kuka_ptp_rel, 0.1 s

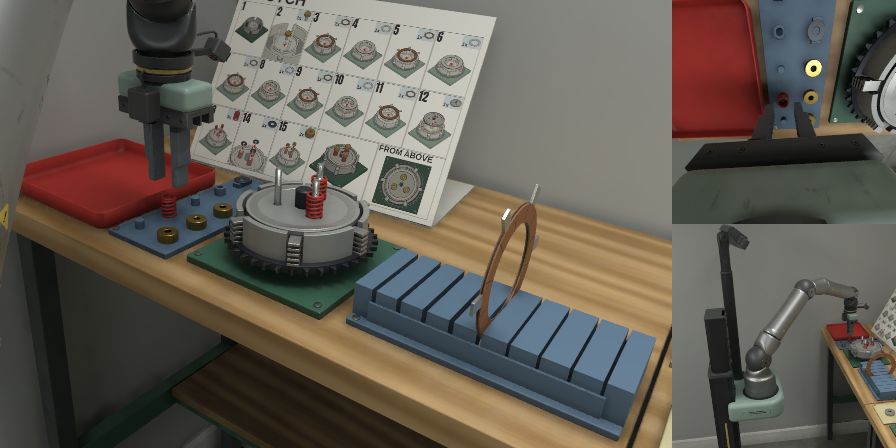R joints -34 44 1 68 -1 68 33, 563 364 60, 0 0 -100, 5 -100 0, 28. Torso joints 441. Camera 23 -224 372, 77 48 -43, 55 -83 7

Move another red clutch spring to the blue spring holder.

PTP_REL {A1 1.21, A2 -1.74, A3 0.51, A4 0.35, A5 -0.30, A6 1.34, A7 -3.19}
